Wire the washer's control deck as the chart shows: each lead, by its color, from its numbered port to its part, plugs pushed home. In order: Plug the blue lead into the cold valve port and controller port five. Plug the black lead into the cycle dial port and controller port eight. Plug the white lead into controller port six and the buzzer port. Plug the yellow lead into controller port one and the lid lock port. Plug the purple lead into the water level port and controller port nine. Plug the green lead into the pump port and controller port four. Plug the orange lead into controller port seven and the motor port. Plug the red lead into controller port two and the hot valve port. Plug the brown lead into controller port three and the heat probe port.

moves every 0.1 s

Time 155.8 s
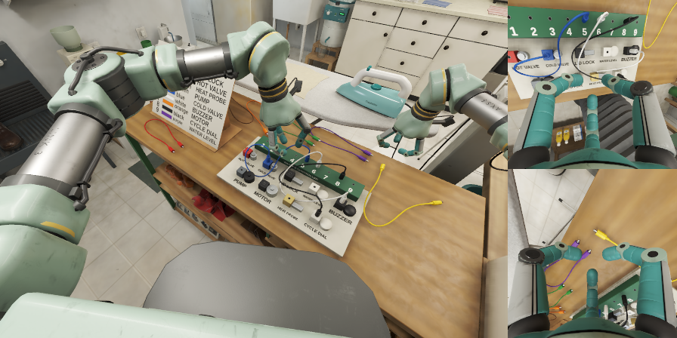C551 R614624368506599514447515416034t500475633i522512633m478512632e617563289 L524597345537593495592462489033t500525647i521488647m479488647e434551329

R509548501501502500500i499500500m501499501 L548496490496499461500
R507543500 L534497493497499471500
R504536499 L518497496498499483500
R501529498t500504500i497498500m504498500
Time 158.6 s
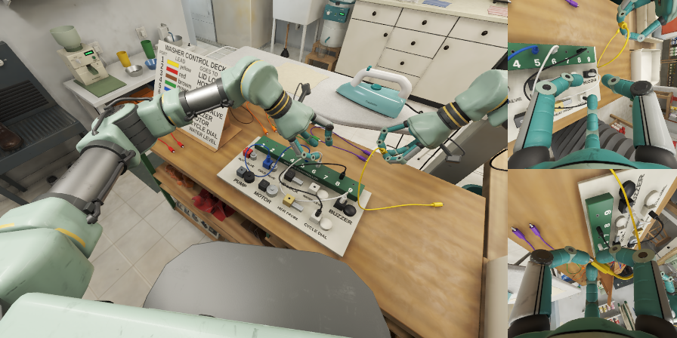C551 R588608346447584510416449481011t500487632i514507632m489505632e630570271 L541596343570571492570429492033t500525647i521488647m479488647e434570327

R468507473483520524500e502532481 L532498495
R477514481487514518500 L538498494
R487517488 L541498494
R493515494496503505500 L539499494
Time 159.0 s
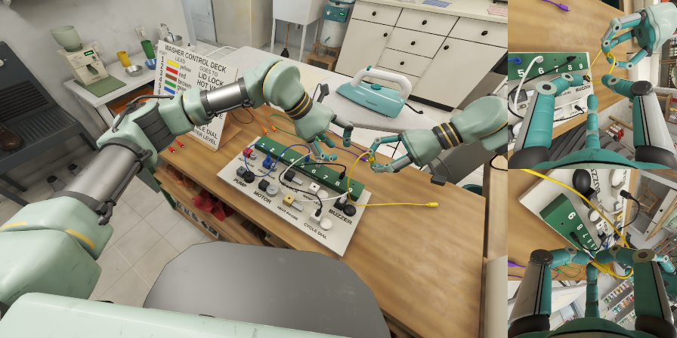C551 R579612339431572508429430507011t500487632i514507632m489506633e631579264 L553596341570571492570429492033t500525647i521488647m479488647e445569328

R496509498 L531499495
R498504499 L522499496
hold
L504498498
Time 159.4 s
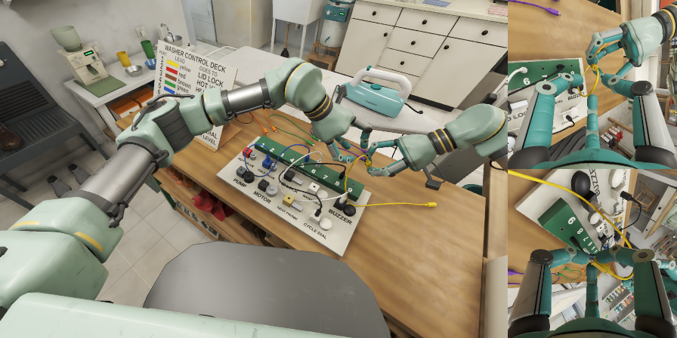C551 R578614338430571508430429508011t500487632i514507632m489506633e630581264 L562596340570571492570429492033t500525647i521488647m479488647e453569328

hold
hold
hold
Rm509499495
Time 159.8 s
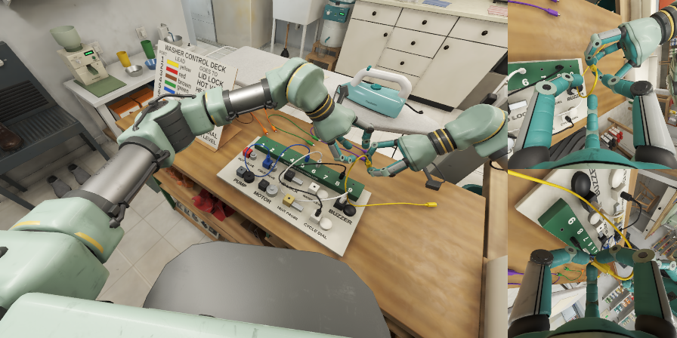C551 R578614338430571508430429508011t500487632i514507632m489506633e630581264 L562596340570571492570429492033t500525647i521488647m479488647e454568328

hold
hold
Rt500502499m508499496
Rt500501500i493498496m506499497
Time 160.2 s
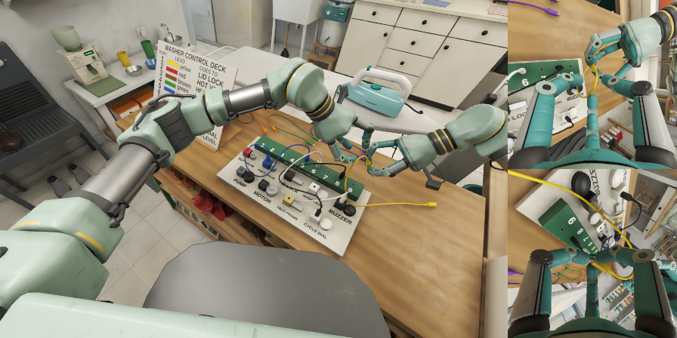C551 R578614338430571508430429508011t500487632i514507632m489506633e630580264 L562596340570571492570429492033t500525647i521488647m479488647e454568328

hold
Rt500501499 L502498499500501501500
L508496498501501505500
L519494497501501509500
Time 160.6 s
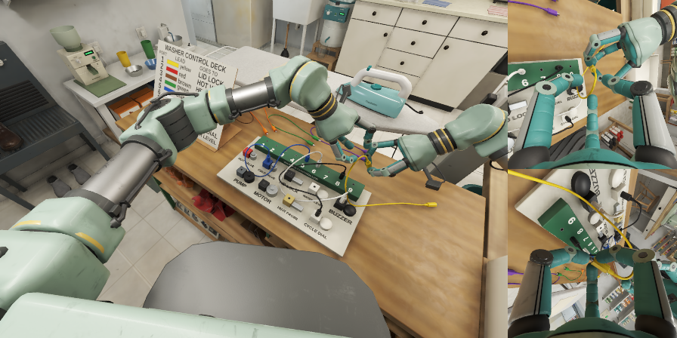C551 R578614338430571508430429508012t500486632i514507632m489506633e630580264 L564595340568573492572431492033t500525647i521488647m479488647e456567328

L531493496501501515500
L537497494501501517500
L534504494501500515500
L522513495502500510500
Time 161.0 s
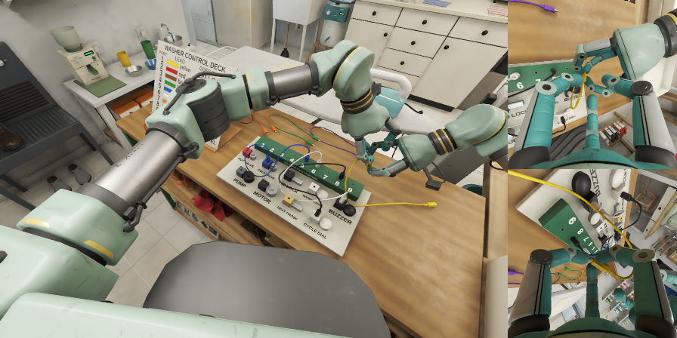C551 R578614338430571508430429508012t500486632i514507632m489506633e630580264 L575596339554584492583445490033t500525647i521488647m479488647e473556325

L506519498
L494522500t500497499i497502499m503502499
Rt500501500 L490521501t500493498i492505497m507504497
Rm507499496 L492518500t500494500i495503500m504503500
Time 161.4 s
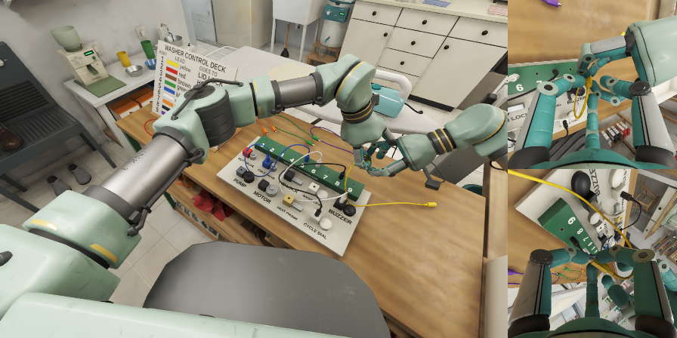C551 R578614338430571508430429508012t500486632i514507632m489506633e630581264 L575603339552585493584447490023t500520646i517490646m483490645e476558324

L499514498500500500500i497502501m503502501
L503510497t500497501i498501501m502501501
L504506497t500495500i496502500m504502500
Ri492498495 Lt500495500i495503500m504502500
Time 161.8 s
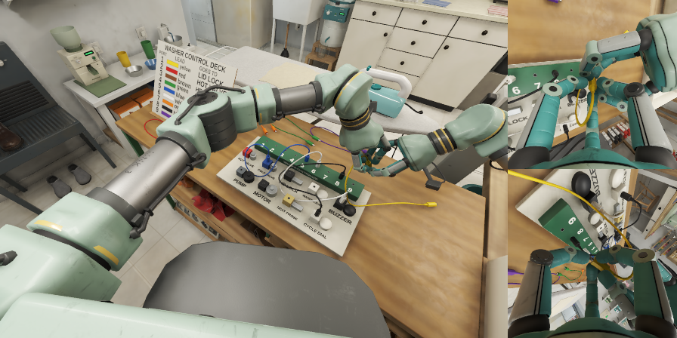C551 R578614338430571508430429508012t500486632i514507632m489506633e630580264 L575607339552585493585448490015t500515647i513492647m486492646e477561323

Rm507500496 Lt500495500i496503500m504502500
Lt500499500i496504500m504503500
Rm508500496 Lt500500499i499502499m504503500
Rt500502498i491497494m508499495 Lt500494497i494505496m505504497
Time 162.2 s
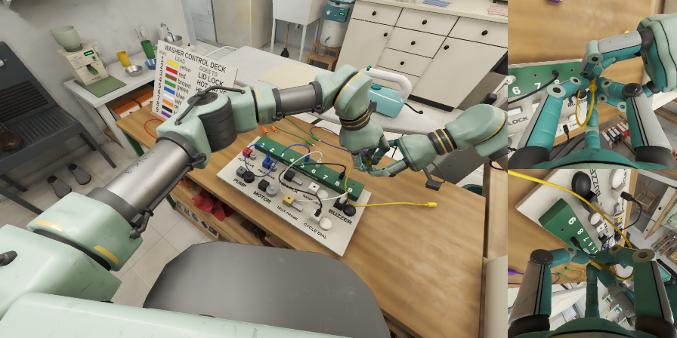C551 R578614338430571508430429508011t500486632i513507632m489506633e630581264 L575607339552585493585448490011t500515647i511493647m489493647e477561323

Rm509499495 Lt500483492i482512488m517510489
Lt500475485i472517478m526516478
Rt500501500i493499496m507500496 Lt500473483i469519474m529518475
Li470519474
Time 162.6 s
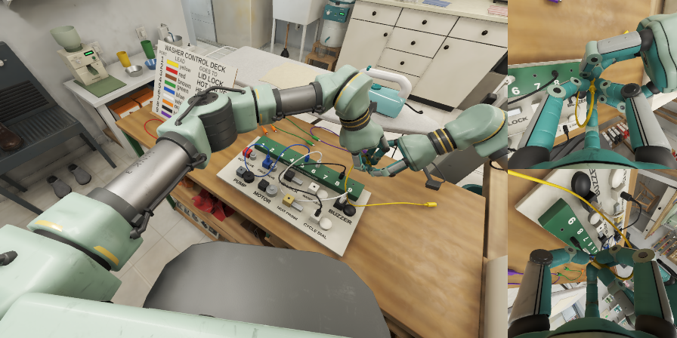C551 R578614338430571508430429508012t500486632i514507632m489506633e630581264 L576607339552585493585448490007t500512646i509493646m490493646e477561323

Li471519475
Ri492498496
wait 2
Ri496499498m504500498
Rt500501500i499500500m501500500
Rt500498500i501501500m499501500
Rt500497500i502501500m498501500
Rt500495500i503502500m497502500
Rt500493500i506504500m492505500
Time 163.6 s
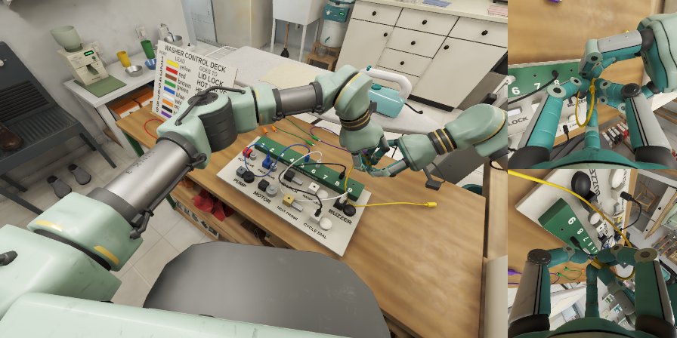C551 R578614338430571508430429508017t500483632i516508632m487507633e630580264 L576607339552585493585448490007t500512646i509493646m490493646e477561323

Rt500492500i507505500m491506500
Ri504503500
hold
Rm499501499
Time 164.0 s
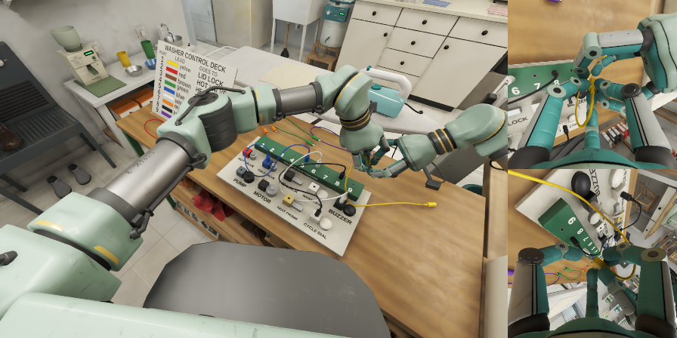C551 R578614338430571508430429508034t500475632i522512632m478513632e630580264 L576607339552585493584447490007t500512646i509493646m490493646e477561323

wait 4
R500499499
R503498498 Li472520475m528519476
R510497497
R521495496
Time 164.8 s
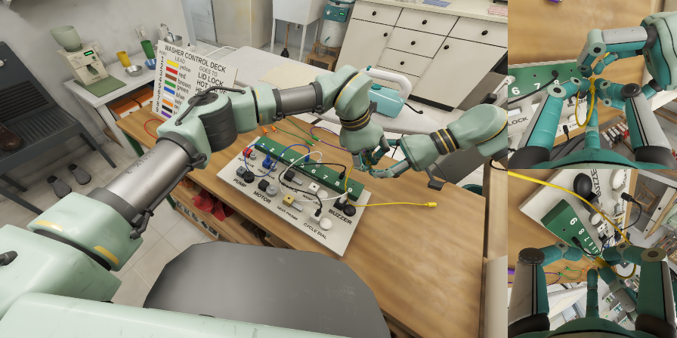C551 R580614338430571508430429508034t500475632i522512632m478513632e630580264 L576607339552585493584447490007t500512646i509494646m490494646e477561323

R533493495
R545491494500500498500
R555490492500499494500
R563492491500498486500
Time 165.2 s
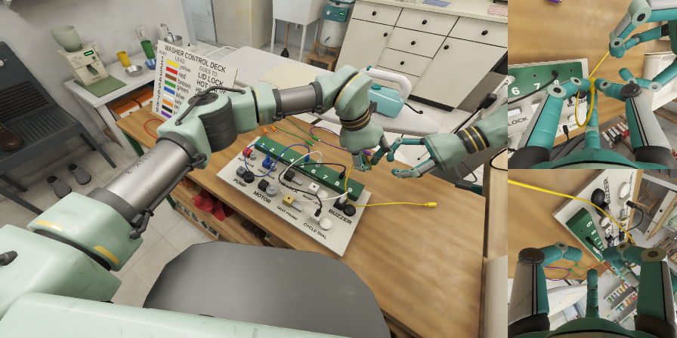C551 R596612336432573507427432508034t500475632i522512632m478513632e633575261 L576607339552585493585447490007t500512646i509494646m490494646e477561323

R567497490500497477500
R569503490500495467500
R568510490499494460500
R567515490498493457500
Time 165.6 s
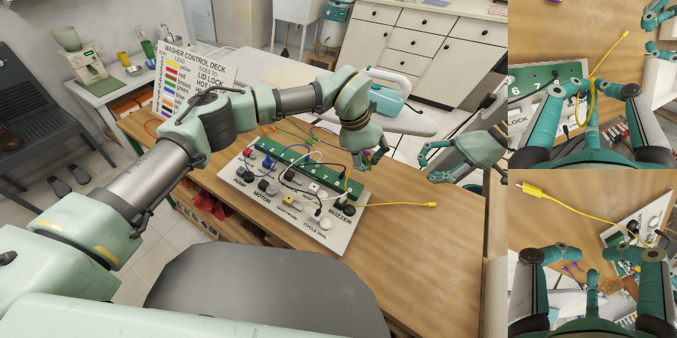C551 R620614333462593504407462503034t500475632i522512632m478513632e635566260 L575607339552585493584447490007t500512646i509494646m490494646e477561323

R560519491498493460500
R549523493498494468500
R534523495498496477500
R518520497499498487500
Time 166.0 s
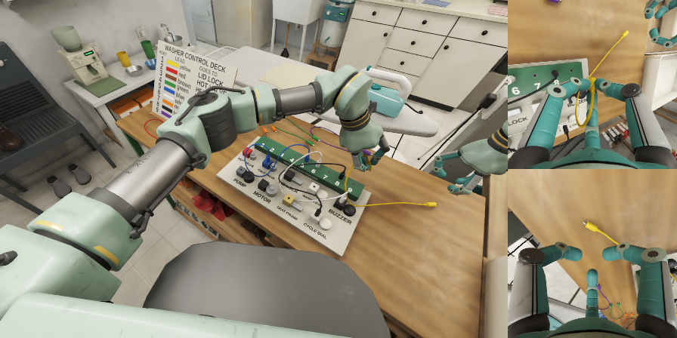C551 R638622331496600501400497498034t500475632i522512632m478513632e636563260 L576607339552585493584447490007t500512646i509494646m490494646e477561323

R507513498499499493500
R501507499 Lm528520475
R499502499500500499500
hold
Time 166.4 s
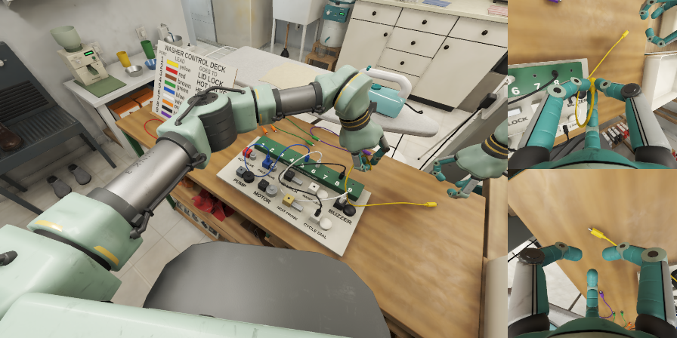C551 R639626331500600500400500497034t500475632i522512632m478513632e636564260 L576607339552585493584447490007t500512646i509494646m490494646e477561323

hold
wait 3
R500504497
R501512495
R504525492500499500500t500502499i497499498m503499499
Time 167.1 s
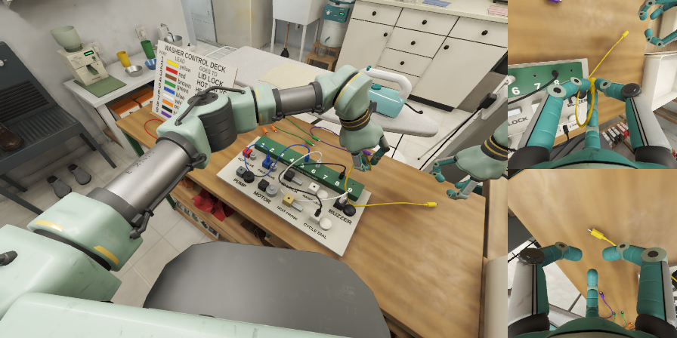C551 R639627331500600500400500497034t500475632i522512632m478513632e636565259 L576607339552585493584447490007t500512646i509494646m490494646e477561323

R506535491t500501500i499500500m502499500
R506539491t500502500i498499499m502499499
R504537493t500502501i499499501m501499501
R501531496t500501500i498499500m501499500
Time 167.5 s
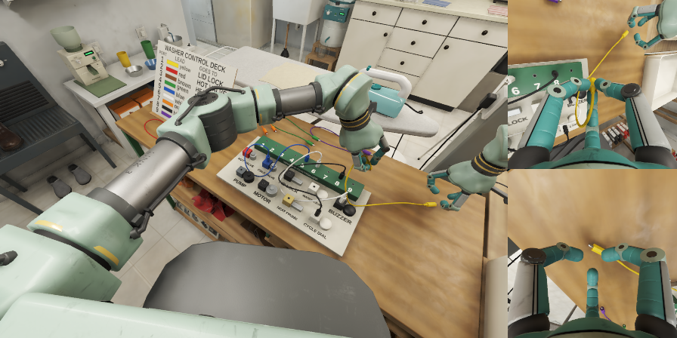C551 R641640328500600500400500496030t500477632i520511632m480512632e635570258 L576607339552585493585448490007t500512646i509494646m490494646e477561323

R500525498t500502501i498499501m501499501
R499518499t500504501i496498501m504498501
R499512498t500504500
Rt500504500i496498500m504498500
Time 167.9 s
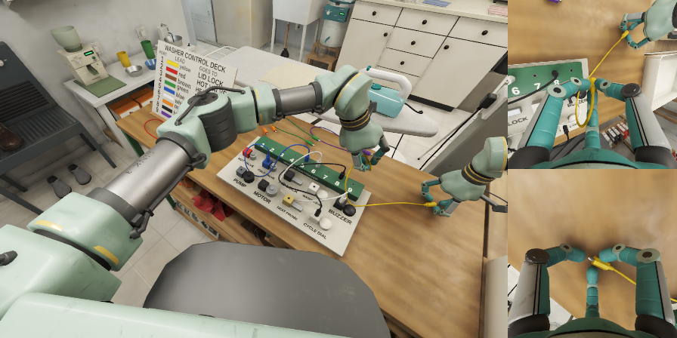C551 R642647328500600500400500496022t500481633i516509633m483510633e634574258 L575607339552585493584447490007t500512646i509494646m490494646e477561323

Rt500504500i495497500m505497500
Rt500504500i495497500
R499499499t500504500i495497500m505497500
Rt500500499i498499499m502499499
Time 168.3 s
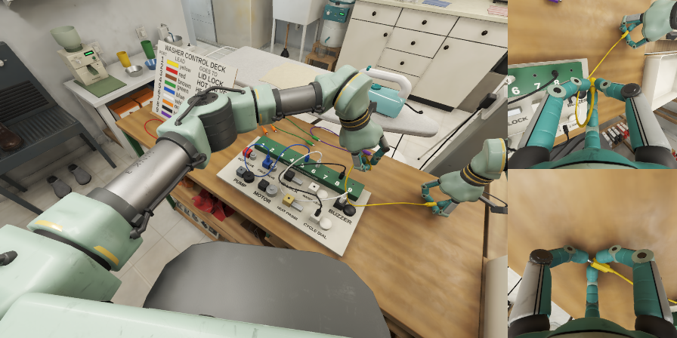C551 R642648328500600500400500496014t500485633i513507634m486508634e635574258 L576607339552585493584447490007t500512646i509494646m490494646e477561323

Rt500502497i496498496m505498496
R499497499t500504496i493496494m507496494 Li473520476
R499491499m508496494
R497479499i493497496m507496496 L497498499
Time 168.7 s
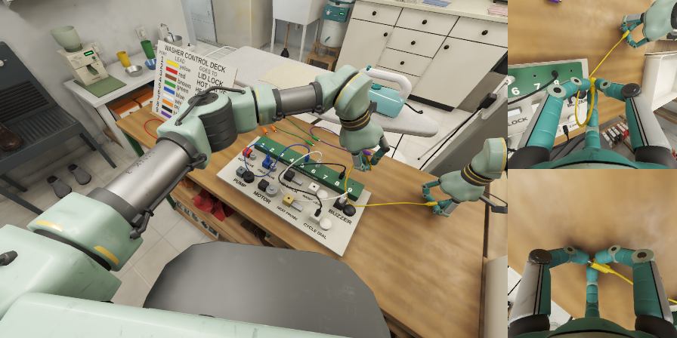C551 R642647328500600500400500496013t500485631i513506632m487507632e634574258 L576607339552585493585448490007t500512646i509494646m490494646e477561323

R494467499m507497496 L493498499500499501500
R483458500500500502500 L482496502500498502500e489502503
R470454502501501504500 L469495504499498504500
R452455504501501507500 L453493508499497505500
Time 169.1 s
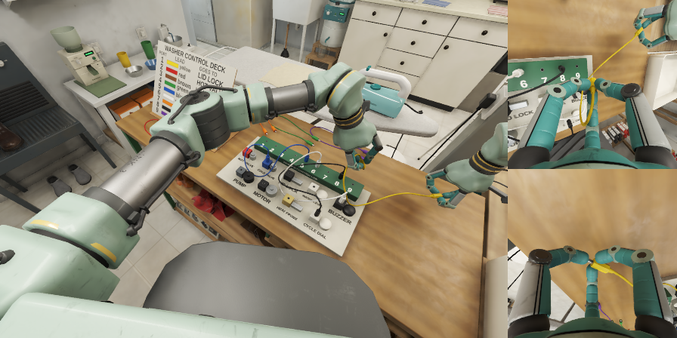C551 R635634328497600501400497497013t500485631i512506632m487507632e636569257 L569607340550586493586450492007t500512646i509494646m490494646e473562324

R439458505501502509500 L441493511498496507500
R430460505500502510500 L433492513498495508500i470518474m529517475
R427461505501502511500 L431491513498494508500
R426461505501502511500 L430490512498494508500
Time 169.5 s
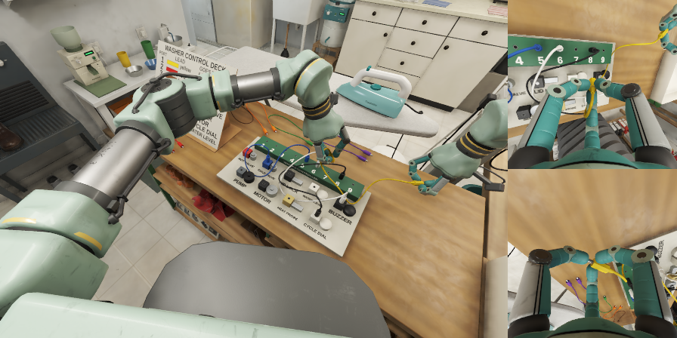C551 R613621330486599502401486499013t500486631i512506632m487507632e636566259 L548605344543590494590457498007t500512646i509493646m490493646e457558328

R426462505501502511500 L431491512498494508500
R426462504500502512500 L430491512499495509500
R426463505500502512500 L430492512499494509500
R426464505500502512500 L430491513499494509500
